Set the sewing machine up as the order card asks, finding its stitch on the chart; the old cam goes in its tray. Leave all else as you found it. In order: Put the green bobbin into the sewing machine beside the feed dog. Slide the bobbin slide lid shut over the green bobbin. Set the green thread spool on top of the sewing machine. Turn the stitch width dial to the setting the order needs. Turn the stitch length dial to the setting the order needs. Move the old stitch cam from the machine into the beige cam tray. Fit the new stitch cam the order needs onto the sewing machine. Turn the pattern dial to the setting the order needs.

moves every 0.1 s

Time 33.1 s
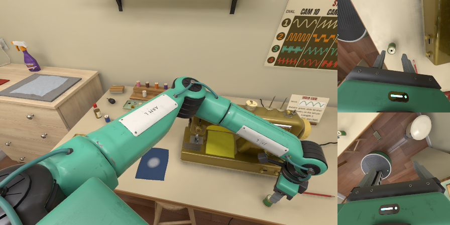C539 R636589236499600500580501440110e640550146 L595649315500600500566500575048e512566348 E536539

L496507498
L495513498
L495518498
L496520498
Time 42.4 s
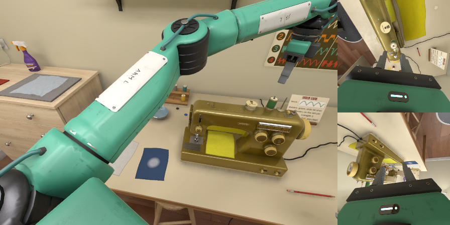C539 R611613294456563564433525430050e650551172 L597566372500600500566500575038e509529344 E536539

R485514546507531530500
R487515546507531529500
R488516546509532528500e505531544 Le504503498
R489516545510531528500e501547543
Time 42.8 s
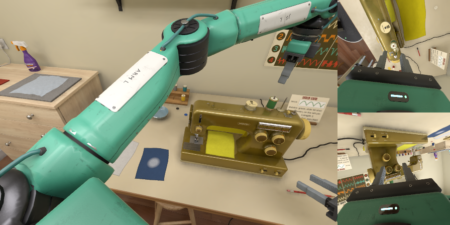C539 R606620315469537588405494469050e653560189 L597566372500600500566500575038e509529344 E536539

R489519544513531527500
R489518543515531524500
R489517537516529521500
R491514531516524516500e477558543
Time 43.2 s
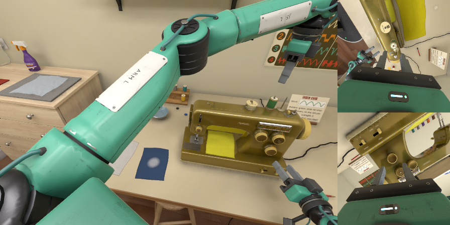C539 R603629333502512599408461507050e648586209 L597565371500600500566500575038e509529344 E536539

R493510520512517511500e480541532
R494505512508511506500
R497501505504506502500
hold
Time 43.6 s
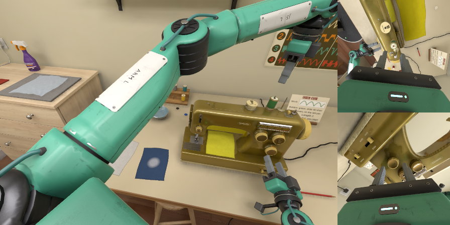C539 R601632339520500598415450517050e642598218 L598565371500600500566500575038e510529343 E536539

R499500499501500500500
hold
R499499500
hold
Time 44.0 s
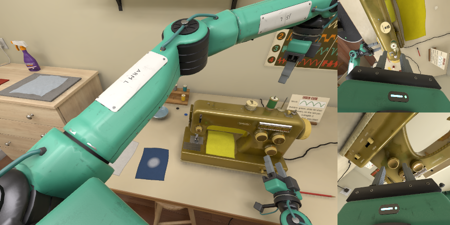C539 R601632339520500598415450517050e642599218 L598565371500600500566500575038e510529344 E536539

hold
R498498500
R498497500
L497499499
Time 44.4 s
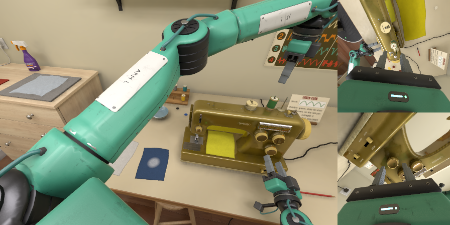C539 R601632340520500598415450517050e642599218 L597565371500600500566500575038e510529344 E536539

hold
L498499499
hold
R500499502
R502499507
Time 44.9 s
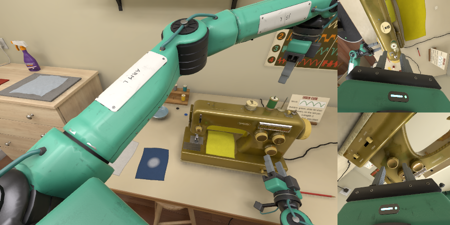C539 R601632340520500598415450517050e642598218 L597565371500600500566500575038e509529344 E536539

R504499514
R506499520
R505498520499500500500
R503499515
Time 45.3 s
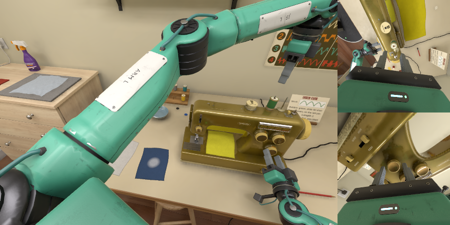C539 R604632347520500598415450517050e641598223 L597565371500600500566500575038e509529344 E536539

R501499509
hold
R499498500500500500480
hold
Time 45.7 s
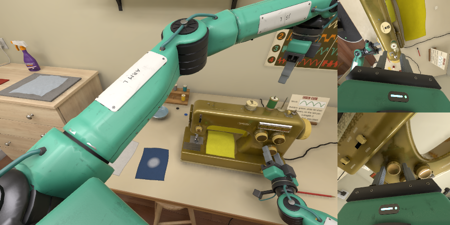C539 R604632350520501598415450517050e640598224 L597565371500600500566500575038e509529344 E536539

hold
hold
R498499500500500496500
R499499500498500489500e500493507
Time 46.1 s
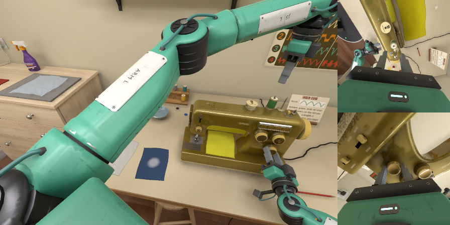C539 R604632350520500598414451518041e640598224 L597565371500600500566500575038e509529344 E536539

R498499499496500479500
R498499499494500468500
R498499500493500462500e502480515
R498499499492500460500
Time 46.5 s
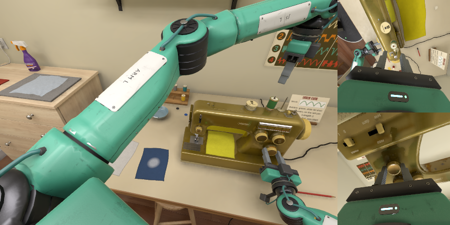C539 R604632350520500598402493520041e641591229 L597566371500600500566500575038e509529344 E536539

R498499499493500465500
R498499499495500474500
R498499499497500485500
R498499499499500494500
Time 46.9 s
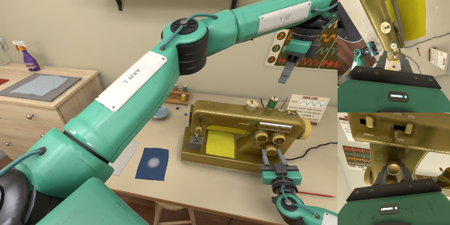C539 R604632350520500598408533519041e642586232 L597565371500600500566500575038e509529344 E536539

R498499499500500499510
R498499499500500500509
hold
hold
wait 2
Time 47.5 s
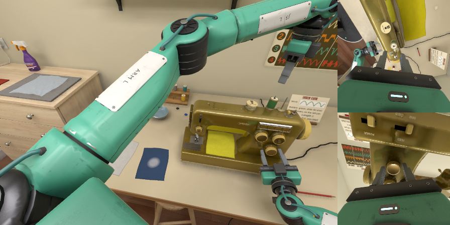C539 R604632350520500598408534519050e642586233 L597565371500600500566500575038e509529344 E536539

hold
R498499495
R497499490501500501500e502499496
R496497484501500506500e504499491
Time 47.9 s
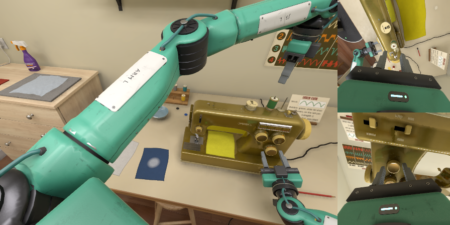C539 R604632347520500598407532519050e642586231 L597565371500600500566500575038e509529344 E536539

R494494481502500513500e505503485
R494492484505500523500e504510482
R495489489507500532500e502512484
R496487493508500537500
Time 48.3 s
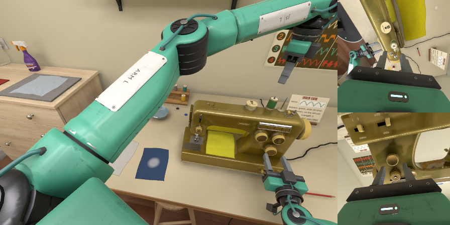C539 R602628341520500598402493520050e644588224 L597566371500600500566500575038e509529344 E536539

R495486494508499539500
R496486495508500539500
R497486496508500539500e499512488
R498487498508500538500
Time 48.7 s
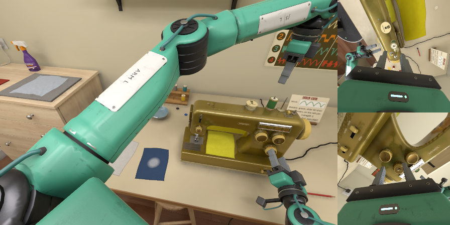C539 R601622339520500598423438516050e644595217 L597566371500600500566500575038e509529344 E536539

R498487500508500539500
R499489501508500539500
R499489502508500539500e495515493
R500490504508500538500e495513495
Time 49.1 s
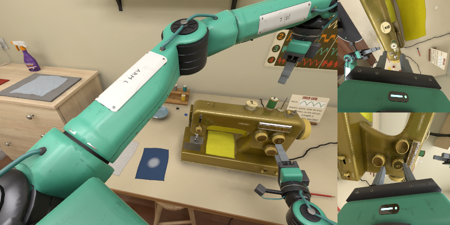C539 R601618340520500598465407507050e642601213 L597566371500600500566500575038e509529344 E536539

R501490506507500537500
R502492506507500534500
R502494505506500528500
R501496503504500519500
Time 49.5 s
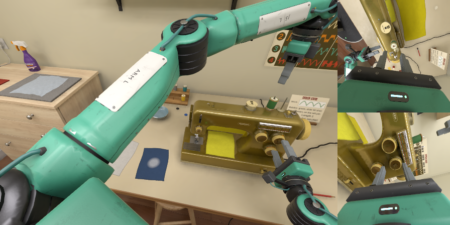C539 R602616342520500598515401497050e639608211 L597566371500600500566500575038e509529344 E536539

R500497502503500512500
R499498501
R499498500500500501500
hold
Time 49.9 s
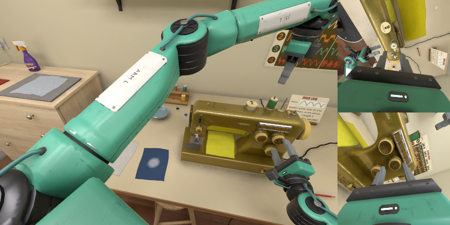C539 R602615343520500598526404495050e638610211 L597566371500600500566500575038e509529344 E536539

hold
R500499503
R501498507e501497507
R503498512e500496511
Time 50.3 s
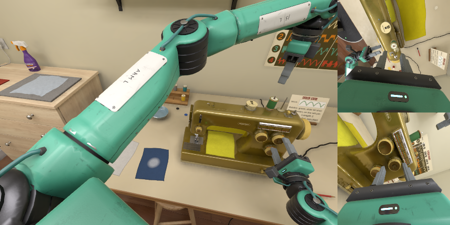C539 R603614345520500598526403495050e638609212 L597566371500600500566500575038e509529344 E536539

R504498515e499498512
R502498512e498499510
R500498508e499500507
Re499500504
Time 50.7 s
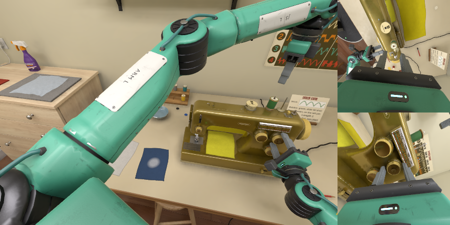C539 R604614350520500598526403495050e638608216 L597566371500600500566500575038e509529344 E536539

R499500500500500500480
hold
hold
hold
R499499500500500498500
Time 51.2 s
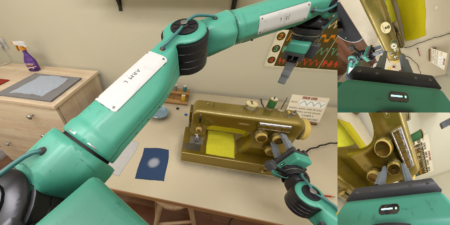C539 R604614350520500598526403495041e638608216 L597566371500600500566500575038e509529344 E536539

R499499500498500491500
R499499500496500481500
R498499500494500469500
R498499499492500459500e510473511
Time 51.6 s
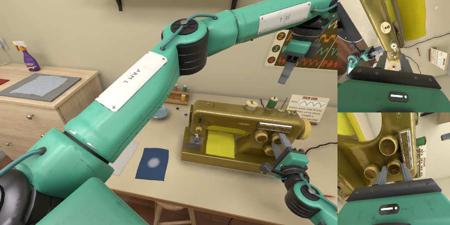C539 R604614350520500598498400500041e640604218 L597566371500600500566500575038e509529344 E536539

R498499499491499455500
R498499499491499454500
R498499500491500455500e507471514
R498499500491500455500
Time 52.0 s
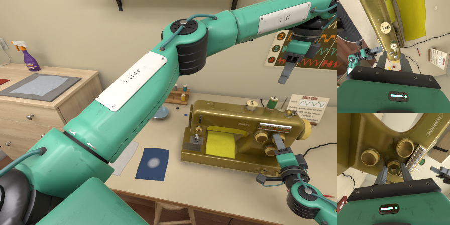C539 R604614350520500598442419512041e644591222 L597566371500600500566500575038e509529344 E536539

R498499499491500454500
R498499499491500454500e502471516
R498499499491500454500
R498499499491500455500
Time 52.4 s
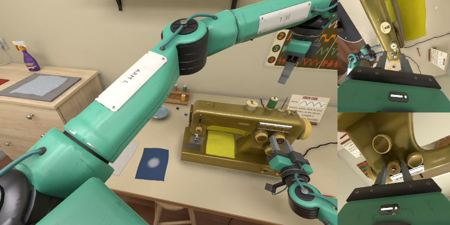C539 R604614350520500598405476520041e645579228 L597566371500600500566500575038e509529344 E536539

R498499499491500454500e498471517
R498499499491500454500
R497499499491500454500e494469520
R498499499491500454500e494478516
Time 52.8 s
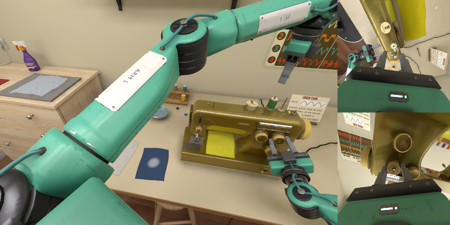C539 R605614350520500598413545518041e643565236 L597566371500600500566500575038e509529344 E536539

R498499499491500455500e497492507
R498500499492500457500e499497503
R498500499493500464500e499501502
R497500499495500475500e500504500
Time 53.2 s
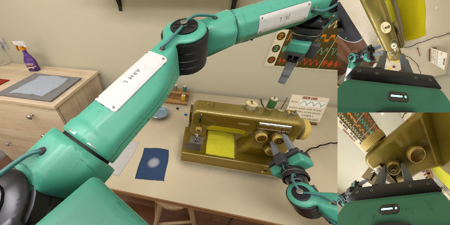C539 R605614350520500598464593507041e643562238 L597566371500600500566500575038e509529344 E536539

R497500499498500487500
R497500499500500496510
R497500499500500500509
hold
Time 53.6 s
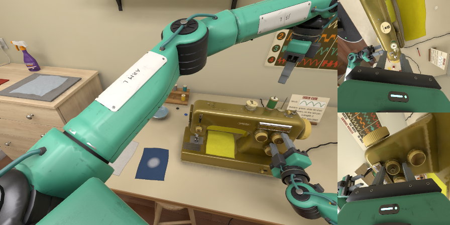C539 R604614350520501598475597505050e643562238 L597565371500600500566500575038e509529344 E536539

hold
hold
hold
R499499497 L493504500500501500514
R498499493 L486510502500504500500
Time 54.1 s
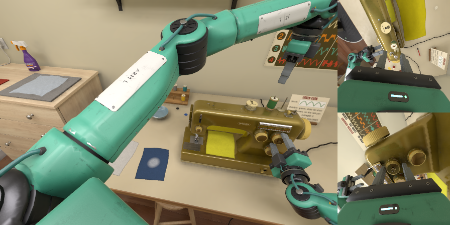C539 R604614349520500598474597505050e643563238 L597566371500600500567500574046e508529345 E536539

R496499489 L475521505500507500500
R495499486 L468529506500510500500
R496499486 L468532505500510500500
R498499489 L474530502500509500500
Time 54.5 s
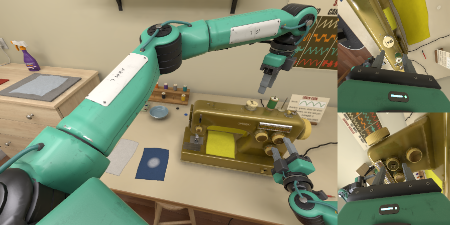C539 R603614344520500598475597505050e645563234 L585578374500600500576500565052e494534355 E536539

R499499494 L484522499500507500500
L492513498500504500500
R499499499 L496506498
hold
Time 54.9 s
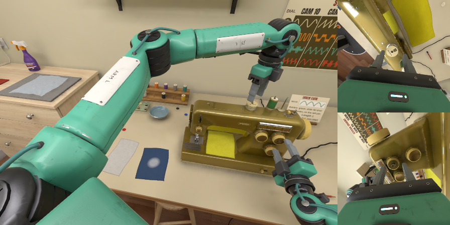C539 R603614343520500598474597505050e645563234 L581585373500600500580500560052e488537358 E536539

hold
hold
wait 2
L500498500
R499500499
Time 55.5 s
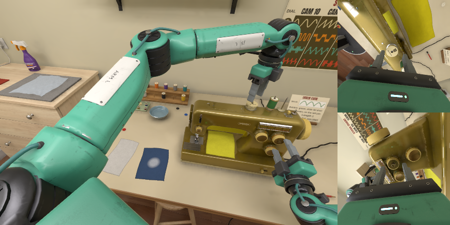C539 R603614343520500598474597505050e645563234 L581585374500600500580500560052e488537358 E536539

hold
hold
hold
L498504498e502501500
L497510497e500503501
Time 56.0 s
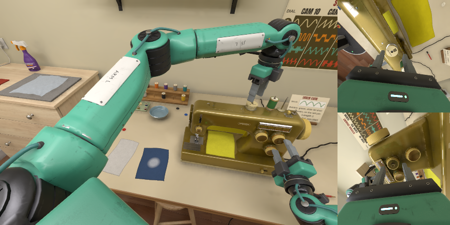C539 R603615343520500598474597505050e645563234 L581586373500600500580500560052e488537358 E536539

L496515497
L496516497
L498512498
L499508499
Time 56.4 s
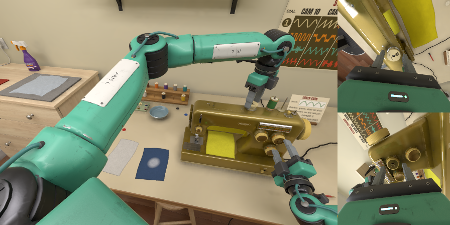C539 R603615343520500598474597505050e645563234 L580592373500600500580500560052e487540359 E536539

L499503499
hold
hold
L499499499500500500468
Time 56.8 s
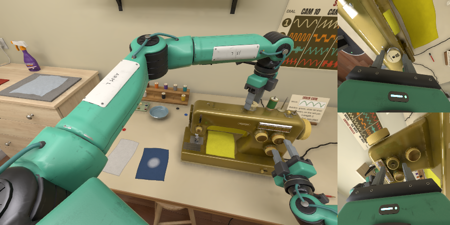C539 R603615343520500598474597505050e645563234 L580593373500600500580500560052e487541360 E536539

hold
hold
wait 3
L499496499
L499492499
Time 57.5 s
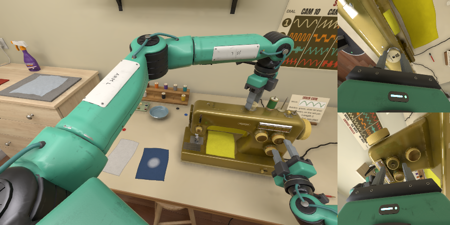C539 R603615343520500598474597505050e645563234 L580593373500600500580500560038e487540359 E536539

L498485499
L496479499
L485475501500501500500
L471474503500502500500
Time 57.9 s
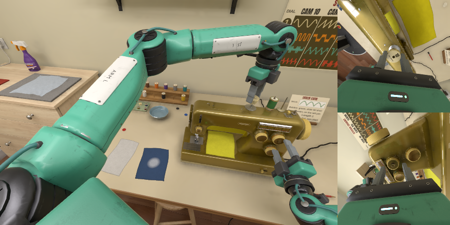C539 R603615343520500598474597505050e645563234 L577585373500600500581500559038e484537359 E536539

L455480505500503500500
L443488506499503500500
L438495507499504500500
L437500507500504500500e442504507
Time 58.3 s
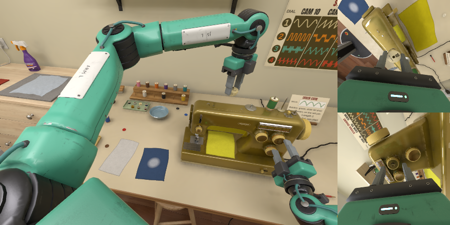C539 R603615343520500598475597505050e645563234 L555579376501600500583499555038e463535364 E536539

R500499499 L438505506500504501500e443505503
L438508506500504501500e443508500
L439511506499504500500e445512497
L439514507499504500500
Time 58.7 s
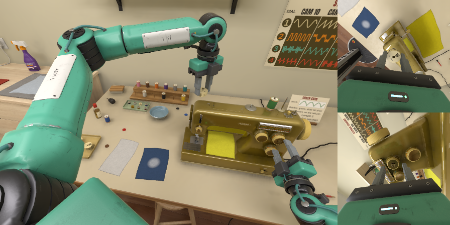C539 R603615343520500598474597505050e645563234 L529582379501600500587499550038e437538364 E536539

L439518506500504501500
L441519506500503501500
L442521506500503501500
L443522505500504500500
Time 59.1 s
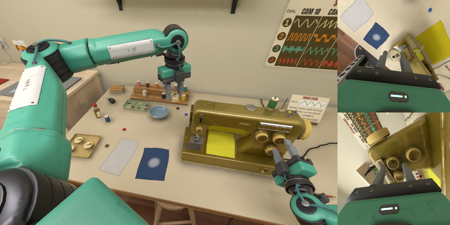C539 R603614343520500598475597505050e645563233 L506590382500600500589500546038e413546358 E536539

L443524505500504500500e453516478
L444525505500504501500e458514477
L445525505500504501500e461514475
L445527505500503500500
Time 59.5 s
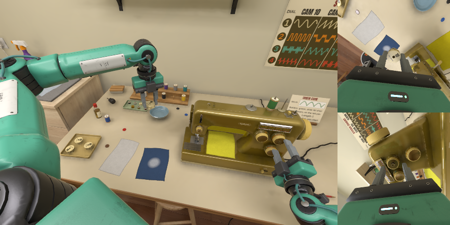C539 R603614343520500598475597505050e646563234 L479602385500600500592500540038e393553348 E536539

L445527505500503500500
L445527505501504501500
L446528505501504501500
L447528504500503500500
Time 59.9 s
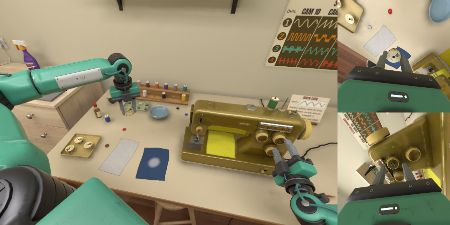C539 R603614343520500598475597505050e646563234 L455615388500600500594500534038e378559334 E536539

L446528505500503500500
L446528505500504500500
L445528505501504501500
L446527505501504501500
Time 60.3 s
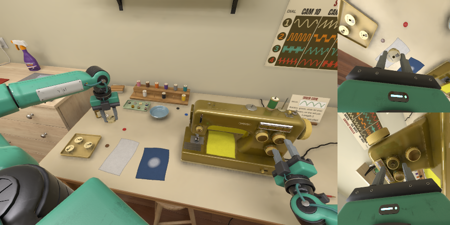C539 R603614343520500598475597505050e646563234 L431628391500600500596500529038e368562321 E536539

L446527505500504500500
L447527505500503500500e491504483
L451524504501503500500
L459519503501503501500
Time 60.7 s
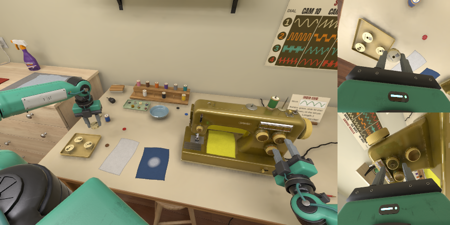C539 R604614343520500598475597505050e646563233 L408639393501600500597499524038e364563313 E536539

L471512501
L483507501500501500500
L493502500
hold
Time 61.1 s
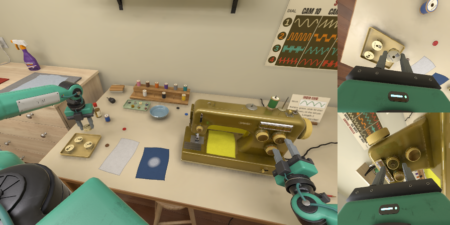C539 R604614343520500598475597505050e646563233 L399644394501600499598500522038e363562312 E536539

L500498499
hold
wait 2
L501499498
L502498498
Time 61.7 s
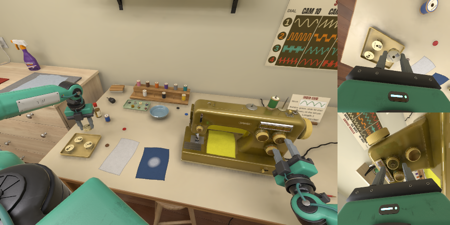C539 R604614343520500598475597505050e646563233 L399644394500600500598500522038e363562312 E536539

hold
hold
hold
L500506498
L499515496
